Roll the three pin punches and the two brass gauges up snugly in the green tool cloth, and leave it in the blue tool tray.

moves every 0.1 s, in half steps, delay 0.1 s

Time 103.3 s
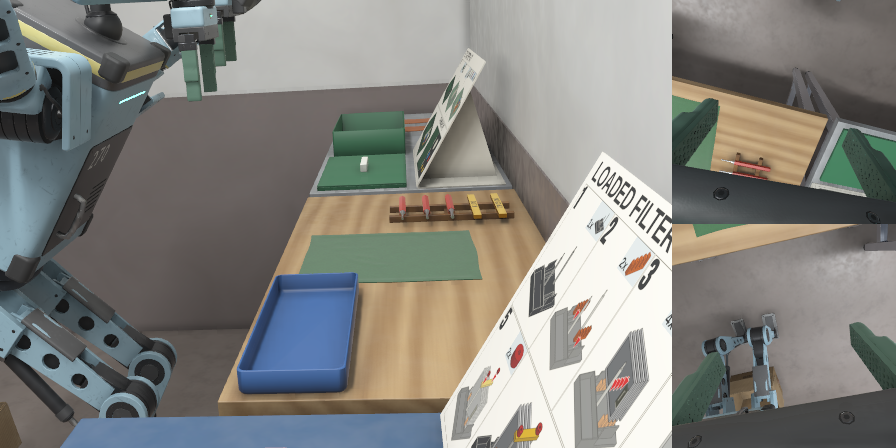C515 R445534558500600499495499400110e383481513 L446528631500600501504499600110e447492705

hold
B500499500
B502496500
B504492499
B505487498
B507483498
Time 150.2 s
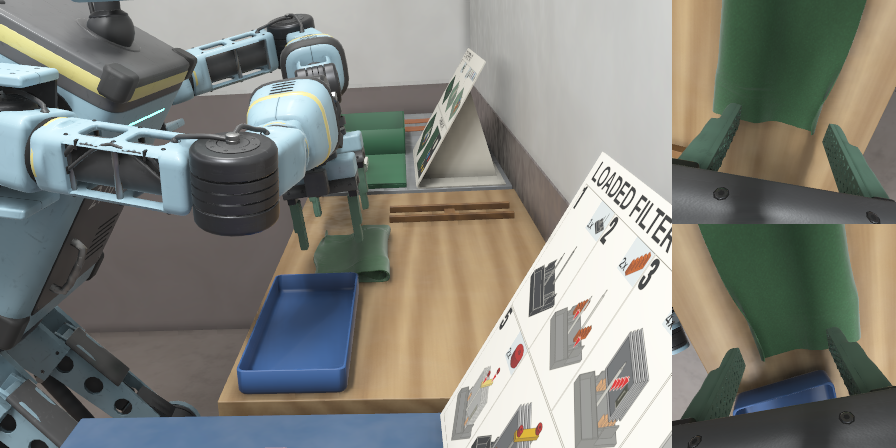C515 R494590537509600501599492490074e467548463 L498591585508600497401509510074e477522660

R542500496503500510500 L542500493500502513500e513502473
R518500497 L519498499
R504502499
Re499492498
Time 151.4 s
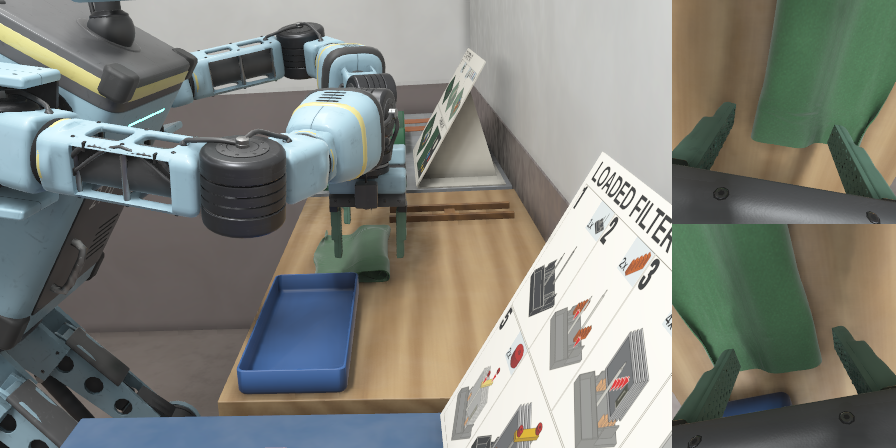C515 R505597537498600504599502490082e468550467 L509598583497600497401497511082e481526654

R500526500 L500526500
R498512501 L500512500
hold
hold
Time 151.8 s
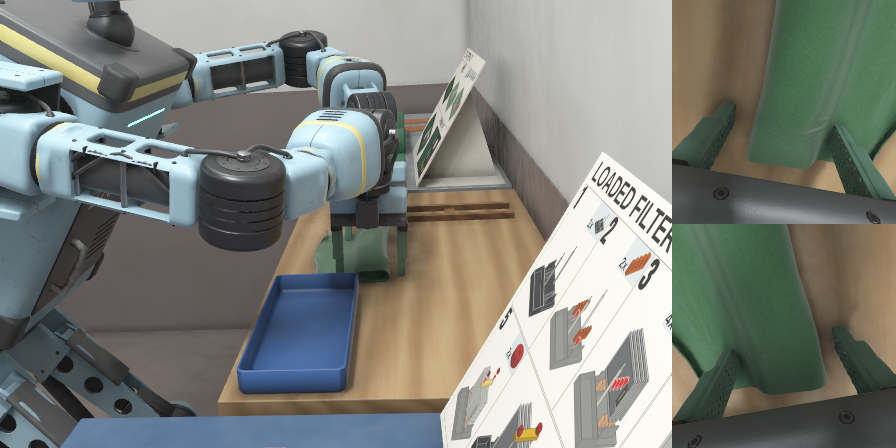C515 R505603537499600504599502490083e468554467 L509604583498600497401498511082e482529653

R500506500500500503460 L498506501500500500460
R500506500500500503460 L500506500500500500460
R497506500500500503460 L500506500500500500460
R496504501500500503460 L501506502500500500460
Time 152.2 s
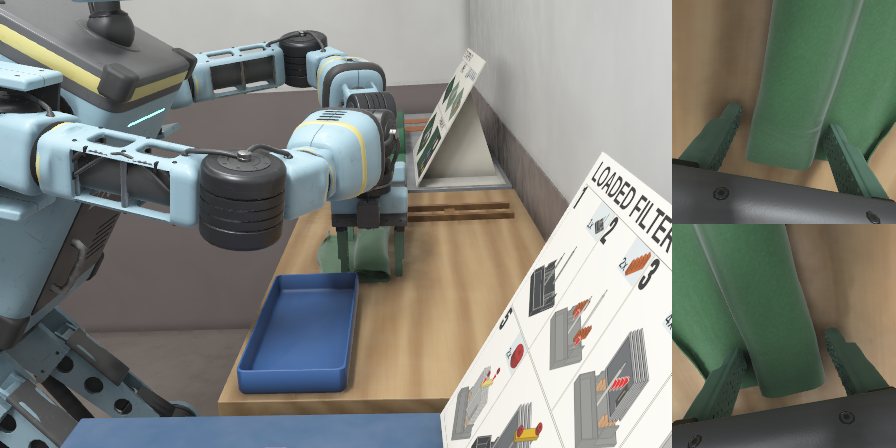C515 R506603537499600503599501489063e468554468 L509604583497600497401498511066e482529653

R497504500501500502490 L501506502500500500460
R500504500501500502490 L501506502500498500490
R502504499501500502490 L501506502500500500490
R502506499500500500490 L501506502500500500490
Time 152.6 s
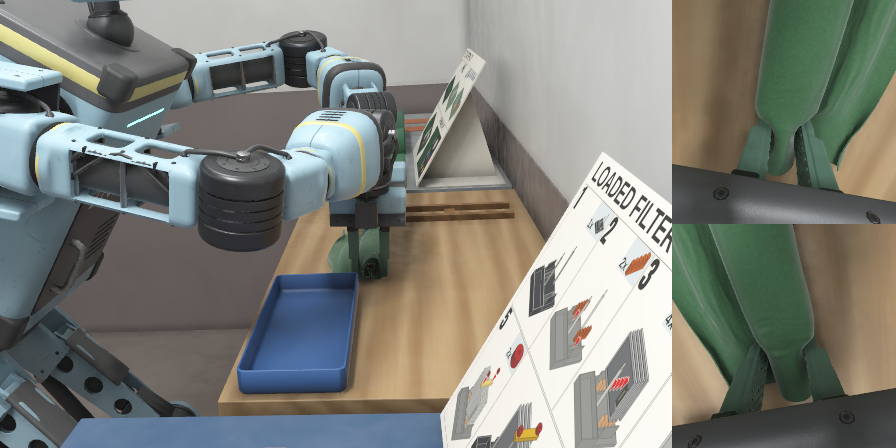C515 R505603537498600504599503490036e468554468 L509604583497600497401497510027e482529653

R502504499500500500490 L500506500500500500490
R502506499500500500491 L501506502500500500493
R500504500500500500490 L500506500500500500492
R502506499500500500494 L501506502500500500495
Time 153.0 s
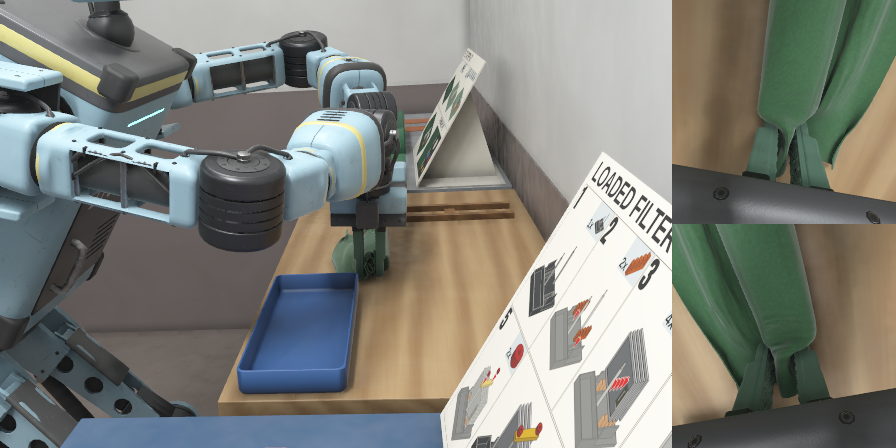C515 R505603537498600504599503490012e468554467 L509604582497600497401497511008e482529653

R502506499500500500493
R502506499499500498495
hold
R502506499500500500500
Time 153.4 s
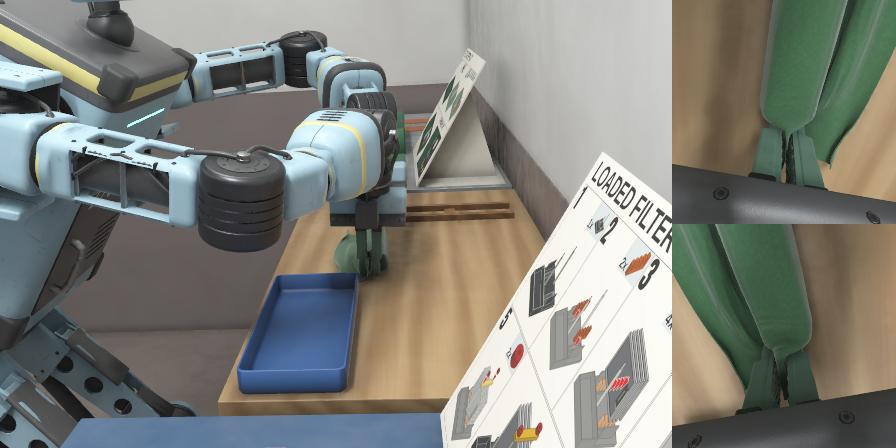C515 R505603537498600504599503490008e468554468 L509604582497600497401497511006e482529653

hold
hold
hold
hold
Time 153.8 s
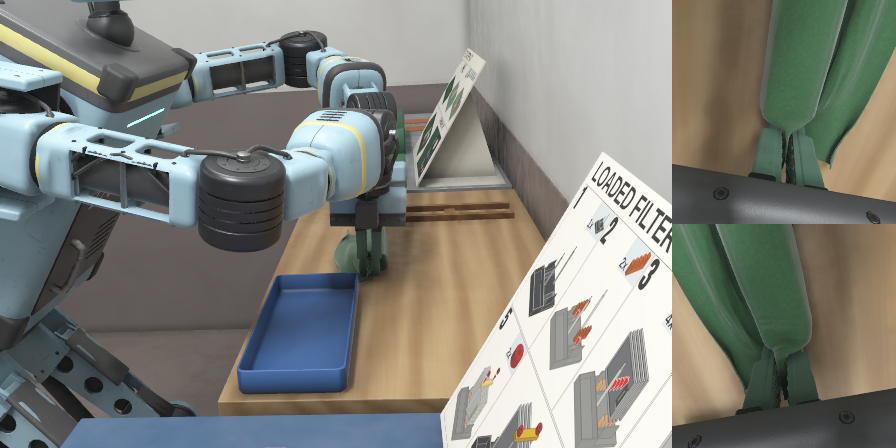C515 R505603537498600504599503490008e468554468 L509604582497600497401497511006e482529653

hold
Le500510503
Le499528508
Le499542508
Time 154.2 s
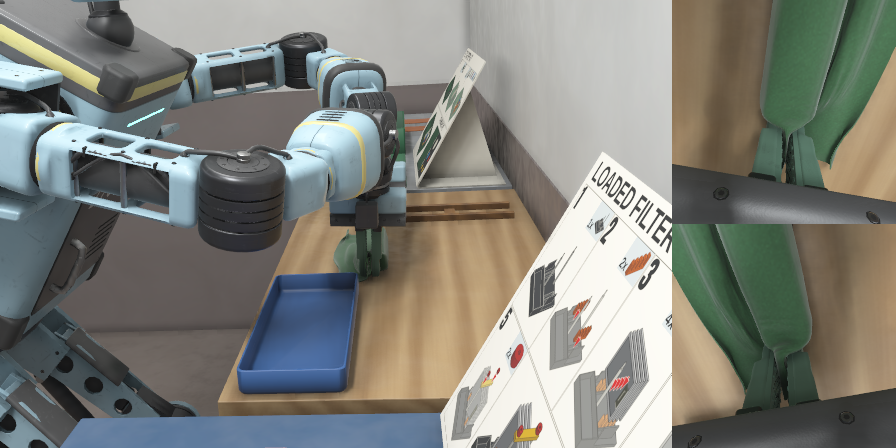C515 R505603537498600504599503490008e468554468 L509604582497600497401497511006e482530653

Le499544506
Le498542507
R502496499 L501498502e498530504
R503482500 L500482500
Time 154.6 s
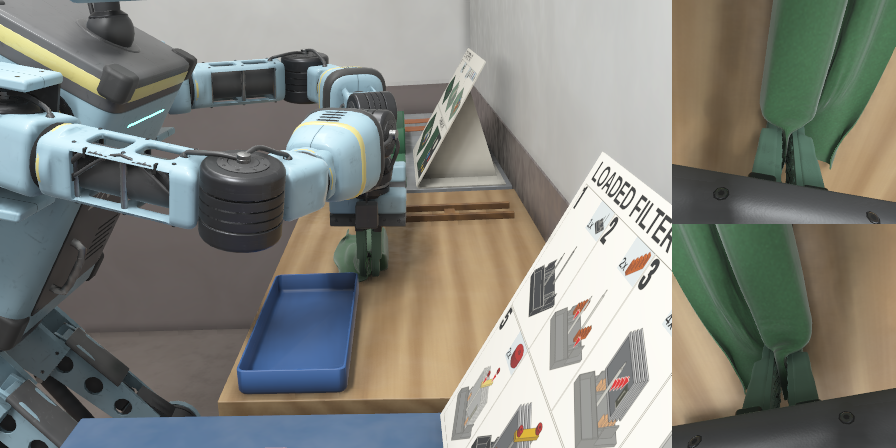C515 R505603537498600504599503490008e468554468 L509604582497600497401497511006e481539655

R504456502501500494500 L502458499496500495500
R505430504507500485500e501464484 L504430499492500486500
R503420488508500474500e490460460 L503418488488500477500
R497420462508498464500e474468435 L497418460483500467500
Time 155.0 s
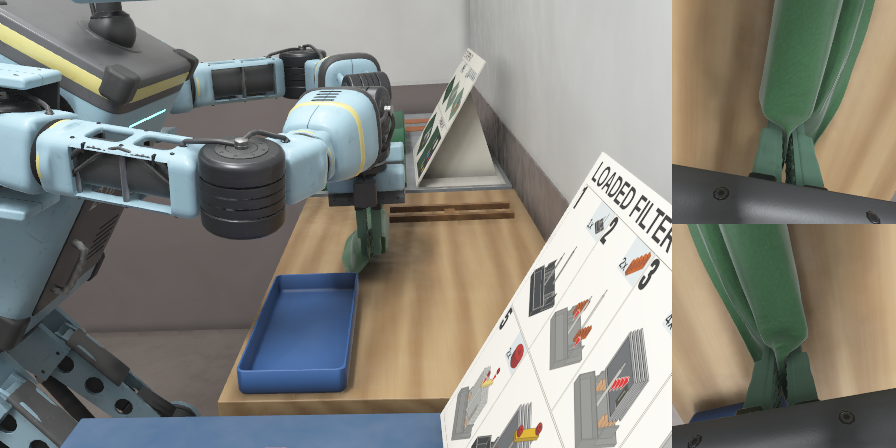C515 R506592537505600507599496490007e468550466 L509593582504600493401505510006e480537657

R488440430507498462500e452482408 L486440428485502463500
R478472399504498462500e427492385 L475470399490502463500
R470494383500498463500 L468492382493500463500
R467498378497498462500 L467496378494500465500
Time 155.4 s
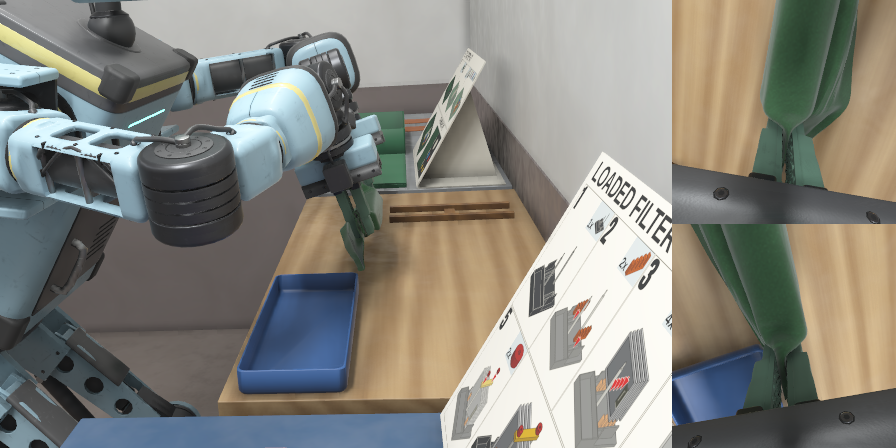C515 R502583519533594511594468491007e458545446 L506583565531594484406532510006e482531653

R468496379497498462500 L466496381494500465500
R466498381498500464500 L465498382494500462500
R468496379498498464500 L465496379494500462500e506496364
R468496379498498464500 L465496379493502463500e493496363
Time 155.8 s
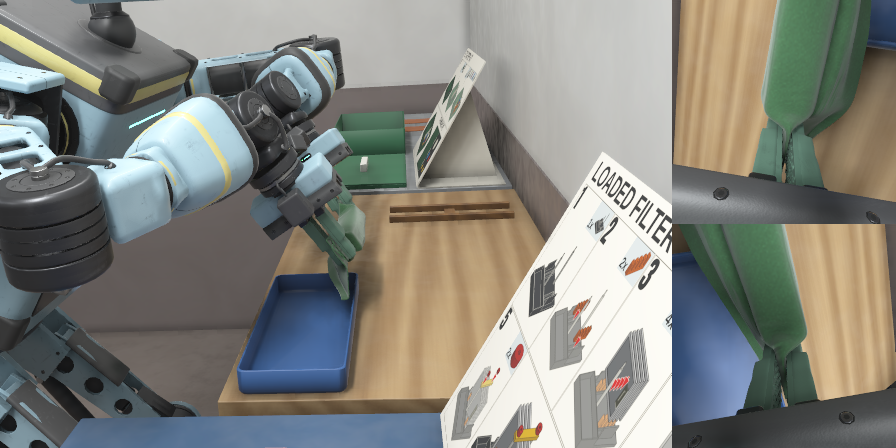C515 R496582493558581510581443492007e430546423 L499583538555581481418557508005e488531627

R468496379498498464500 L468496382493502463500e479498361
R468498382498498464500 L468498387495500464500
R472496401499498468500 L471496404495502469500e466516391
R480496433499498478500 L480498433496502478500e476530433
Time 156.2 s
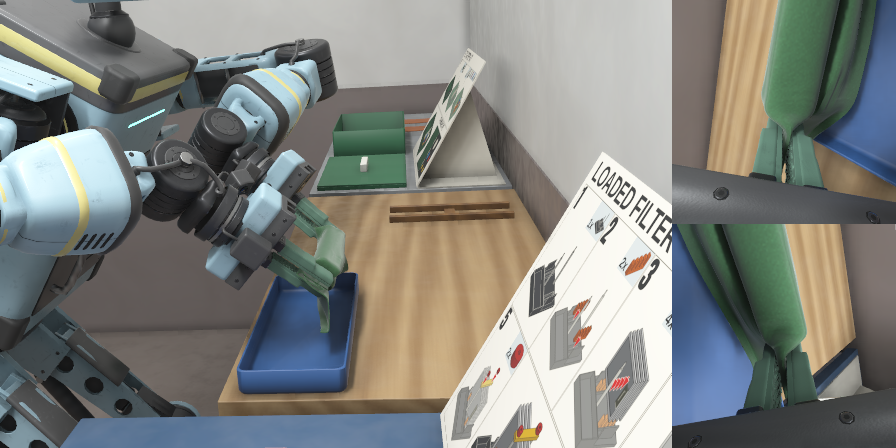C515 R489582467577563510564423495007e391539413 L492583512574563477437577506005e484530596

R491496464500500487500 L492500466499500488500e485530463
R499498486 L499500488499500496500
hold
R500498500
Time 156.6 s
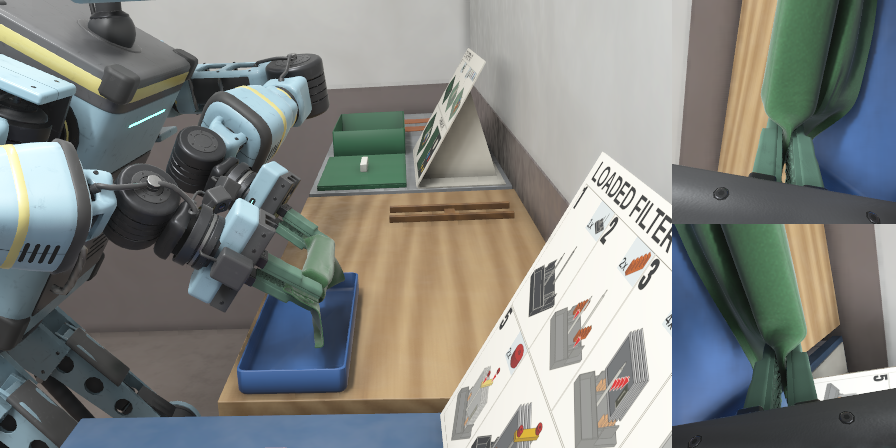C515 R487582460582557511557418495007e378534414 L490583505579557476443582505005e480536586

hold
hold
L498498501499500498500
hold
hold
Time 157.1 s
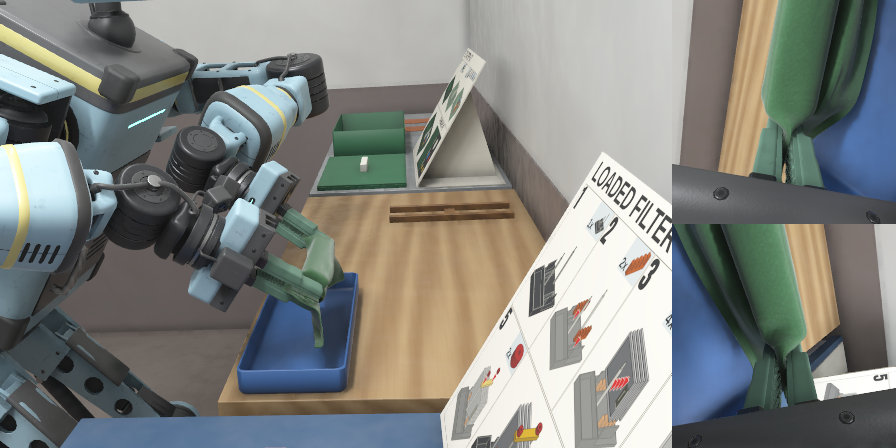C515 R487582460582557511557418495007e378534414 L490582505579556476443582505005e480536586

hold
hold
hold
R500498500499500498500
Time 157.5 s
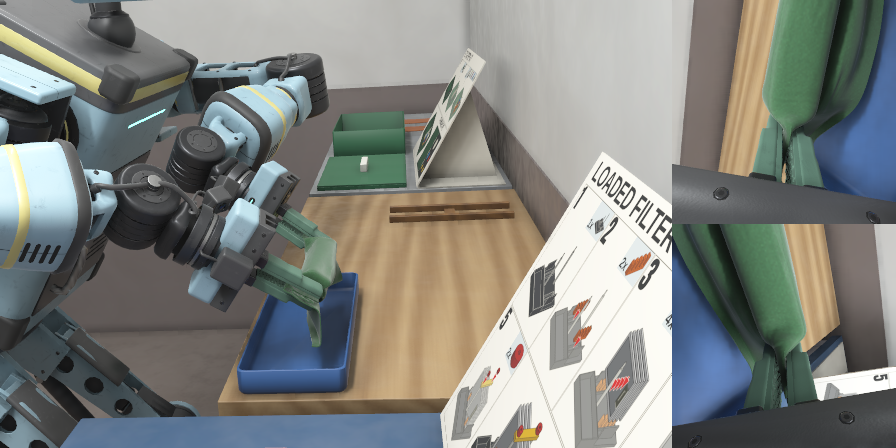C515 R487582460582557511557418495007e378534414 L490582505579556476443582505005e480536586

hold
hold
hold
hold
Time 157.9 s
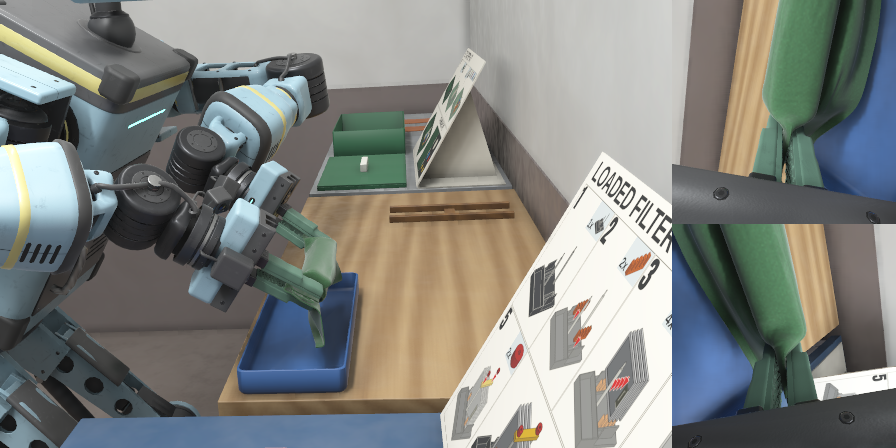C515 R487582460582556510557418495007e379534414 L490582505579556476443582505005e480536586

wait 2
R497500500 L500502500
R498514501 L498516501
R497532502501500502500 L497530502500500500500
R490544503500498507500 L490542503500500507500
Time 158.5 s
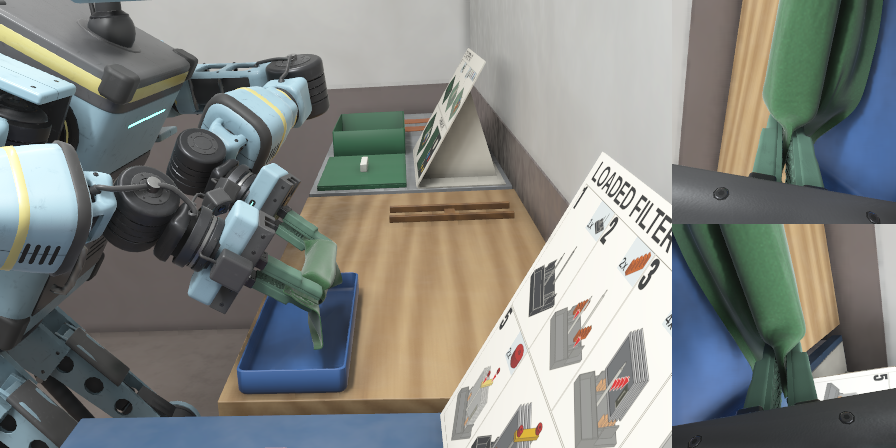C515 R487583460582556510557418495007e379534414 L490584505579556476443582505005e480536586

R480548503501498514500 L480548503501500514500
R472544503503500520500 L474546505501500522500
R471538504502500523500 L471538504501500524500
R477528502502500523500 L475528503502500523500
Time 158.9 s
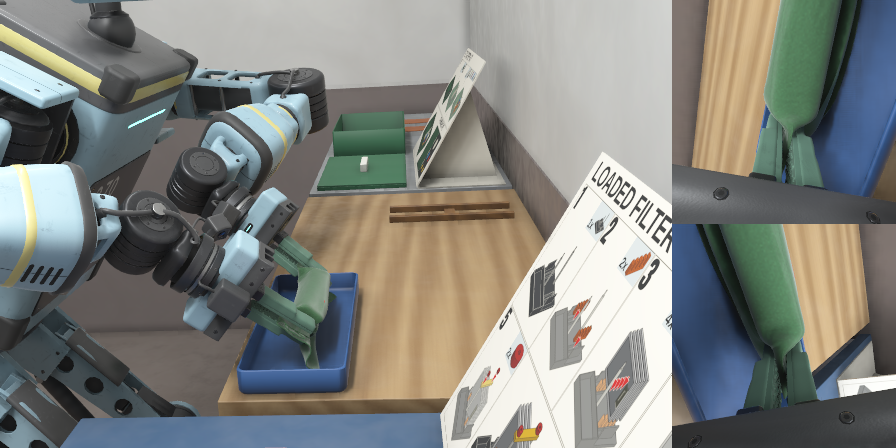C515 R483594461576564511565424495007e380535414 L486594506573564476435576505005e480542586

R483520500502500523500 L481522501502500523500
R490510500501500514500 L490510500501500514500
R496502501501500504500
L498498501
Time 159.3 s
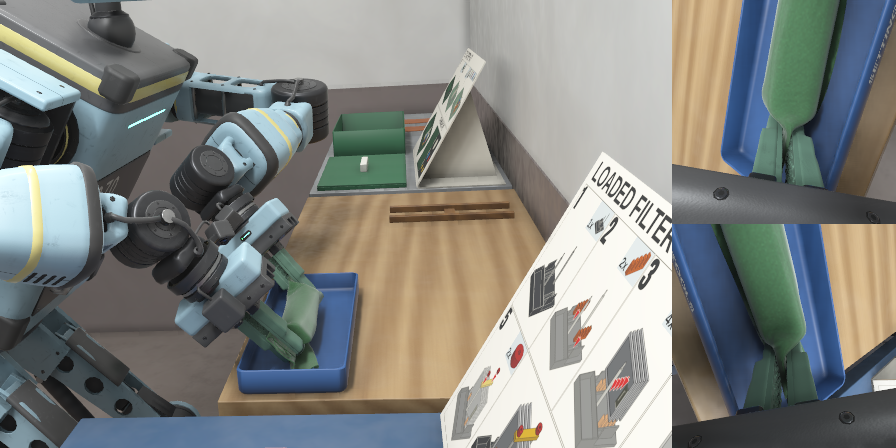C515 R479599461565575512576436494007e382535413 L482599506562575477424565506005e481546587

hold
hold
R502498499 L503496500
R504496499500500500510 L504496499500500500512
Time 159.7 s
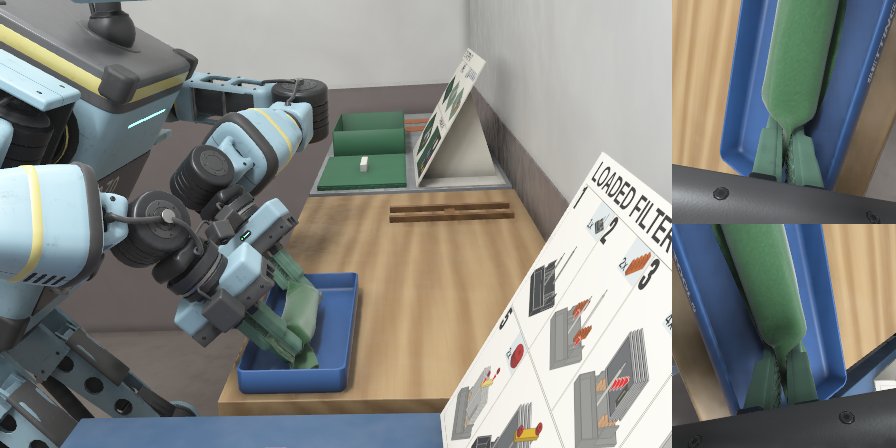C515 R479599461564575512576436494007e382535413 L482599506562575477424565506005e481546588

R506494501 L506496501
R506494501500500500513 L506494501500500500520
R506496498 L506494501
R506494498500500500503 L506494501500500500503
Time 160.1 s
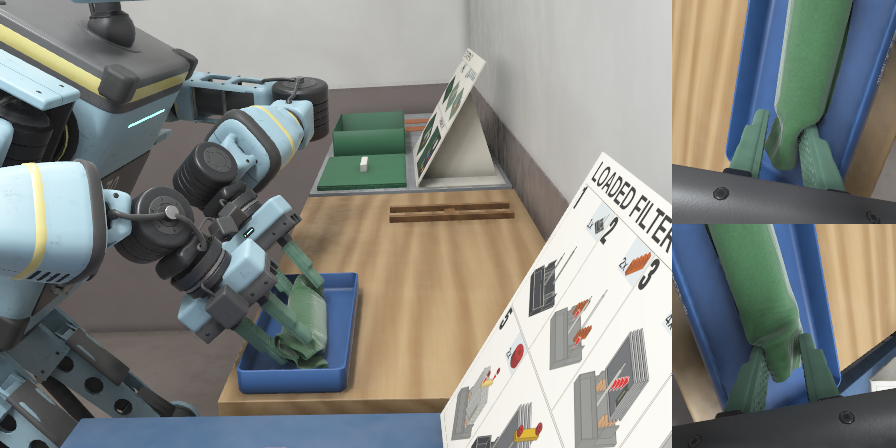C515 R481597461564575512576436494027e383536413 L483598506562575477424565506028e481545588

R500482493501500502500 L500484507500500503500
R493468488501500504516 L495468514500500507516
R490448483500502513500 L491448519502500513500
R489432481501502522531 L490432520503500520530
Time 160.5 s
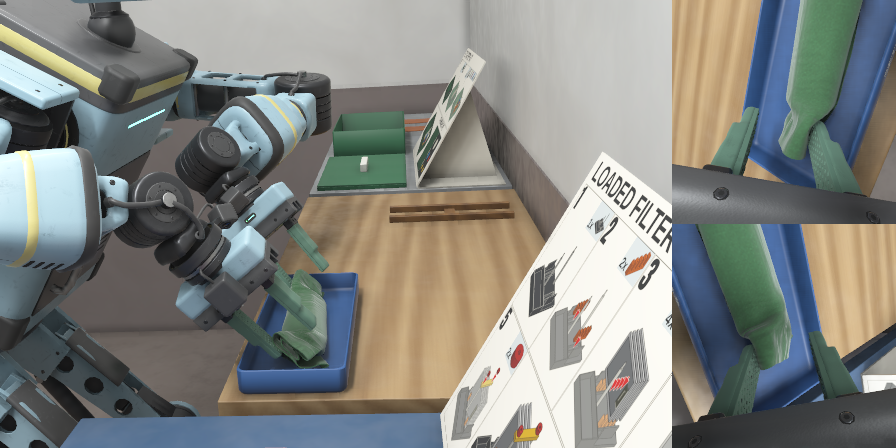C515 R480592459562577512578438493046e381534413 L483593508559578478421562507047e482543590

R489414478504500532500 L492414523503500530500
R490404480504498539525 L495402524504500539525
R493420488505498534500 L496420518502500533500
R496448491504500522500 L496450511501500522500
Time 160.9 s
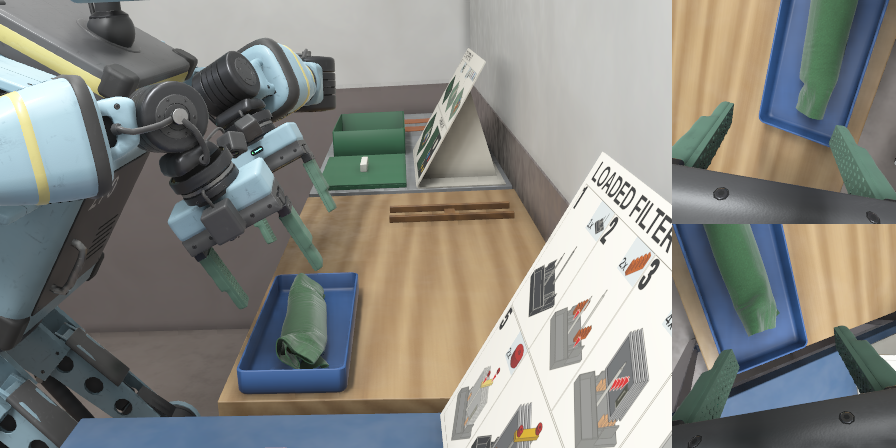C515 R478573454542590514591459493085e384534413 L481573513539590479409541508086e484536596

R498474494501500512500 L499476506501500512500
hold
L500500500
hold
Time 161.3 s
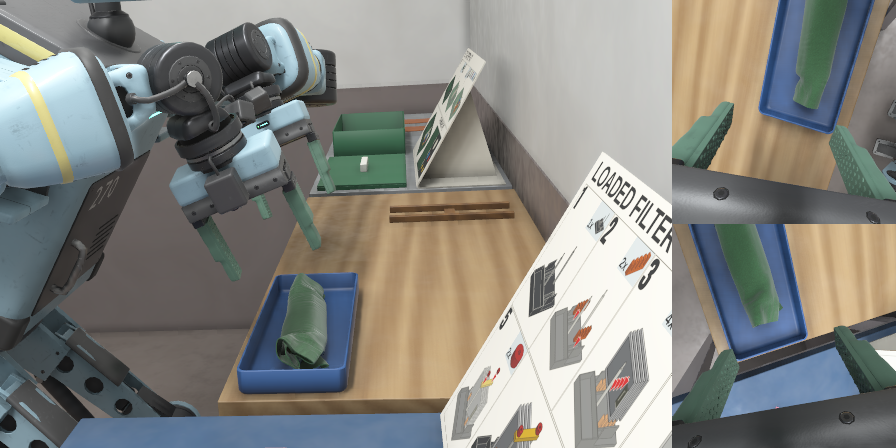C515 R477568453535593515594466492085e390535413 L481569514532593480406534508086e485534598

hold
hold
hold
hold
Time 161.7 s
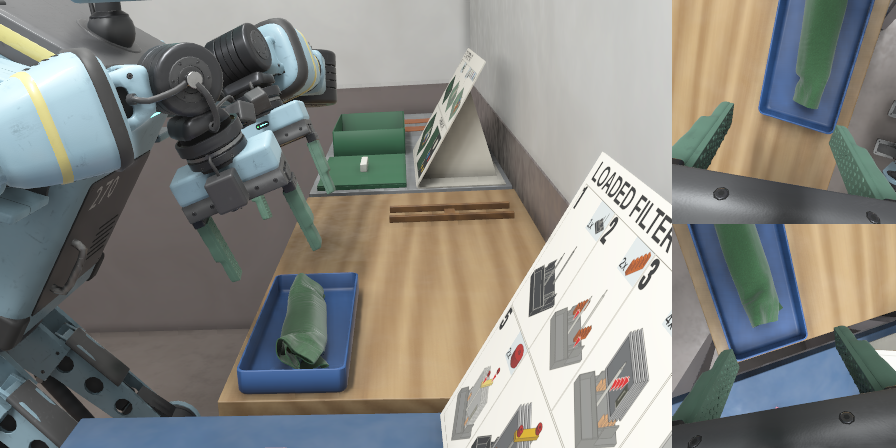C515 R477568453535593515594466492085e390535413 L481569514532593480406534508086e485534598

hold
hold
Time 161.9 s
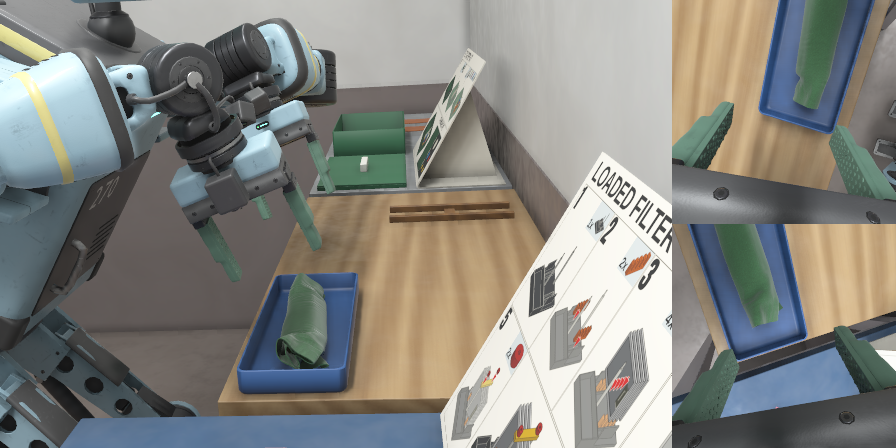C515 R477568453535593515594466492085e390535413 L481569514532593480406534508086e485534598

hold
hold
hold
hold
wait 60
done
